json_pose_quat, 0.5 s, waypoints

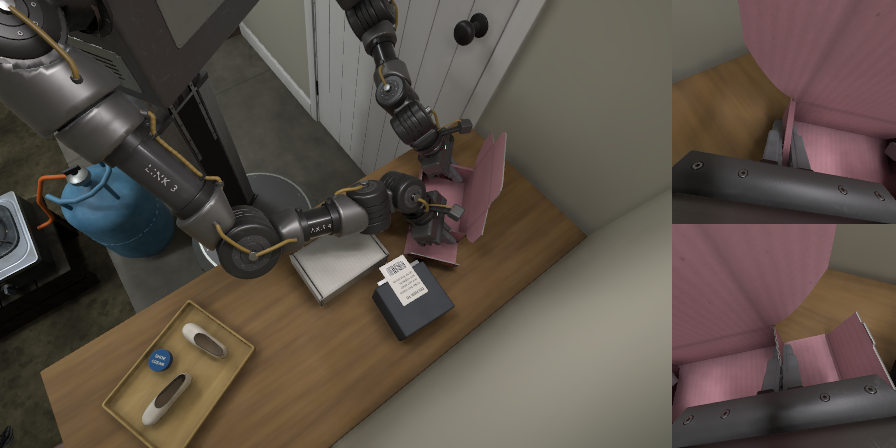R 657 -38 19, 68 12 -72, 17 -99 0, 1. L 626 132 23, 70 11 -71, 16 -99 0, 7. Base. Camera 529 -434 767, -15 39 -91, 91 41 2
{"right": {"position": [0.657, -0.038, 0.019], "rotation": [0.033, -0.924, -0.077, -0.372], "gripper": 0.001}, "left": {"position": [0.626, 0.132, 0.023], "rotation": [0.028, -0.921, -0.073, -0.382], "gripper": 0.007}, "base": [0.000, 0.000, 0.000]}

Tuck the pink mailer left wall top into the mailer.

{"right": {"position": [0.656, -0.040, 0.037], "rotation": [0.031, -0.923, -0.077, -0.375], "gripper": 0.041}, "left": {"position": [0.626, 0.131, 0.024], "rotation": [0.026, -0.919, -0.066, -0.389], "gripper": 0.006}}
